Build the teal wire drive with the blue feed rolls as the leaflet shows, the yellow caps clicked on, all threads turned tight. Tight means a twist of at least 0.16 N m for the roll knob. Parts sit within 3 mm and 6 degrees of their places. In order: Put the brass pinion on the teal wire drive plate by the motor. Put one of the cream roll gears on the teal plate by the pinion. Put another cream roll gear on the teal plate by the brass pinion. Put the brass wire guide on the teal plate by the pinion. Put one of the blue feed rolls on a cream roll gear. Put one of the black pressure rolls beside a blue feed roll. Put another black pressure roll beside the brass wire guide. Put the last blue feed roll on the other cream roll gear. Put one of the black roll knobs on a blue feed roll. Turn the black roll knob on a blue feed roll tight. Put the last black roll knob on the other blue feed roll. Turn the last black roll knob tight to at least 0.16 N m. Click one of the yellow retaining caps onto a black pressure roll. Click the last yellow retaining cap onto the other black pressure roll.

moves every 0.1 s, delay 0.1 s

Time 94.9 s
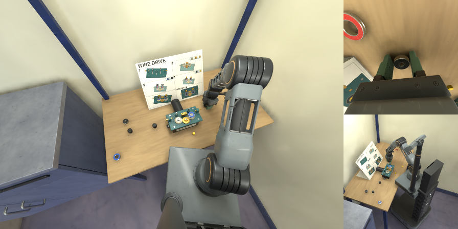C559 R562681376500600500534500406036e553563324 E505560

hold
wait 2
R499491500500495500500
R498481499500490500500
R493472495500486500500
R487467491500484500500
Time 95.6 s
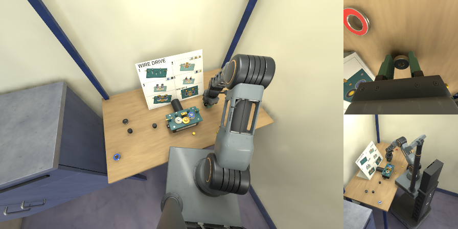C560 R561677376500600500541500409036e553561322 E505560

R480465489500483500500
R476468486500482500500
R473471484500482500500
R471473482499483500500
R469476481499482500500
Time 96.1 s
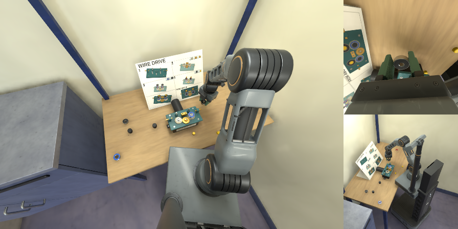C559 R550659369500600501568501427036e547548308 E505560

R467479481499482500500
R467483481500482500500
R468487481500482501500
R472495483499482501500
R478502487499483500500
